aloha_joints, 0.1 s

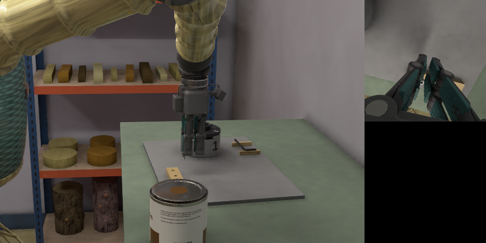R joints 118 38 55 125 100 65 -102, 589 -102 88, 1 0 -100, -1 -100 0, 8. Torso joints 776. Base. Camera 300 -1291 517, 21 94 -29, 98 -21 2
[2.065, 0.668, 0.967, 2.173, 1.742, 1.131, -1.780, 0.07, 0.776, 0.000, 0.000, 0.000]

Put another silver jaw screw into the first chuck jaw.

[2.076, 0.616, 1.026, 2.103, 1.820, 1.176, -1.806, 0.06, 0.777, 0.000, 0.000, 0.000]
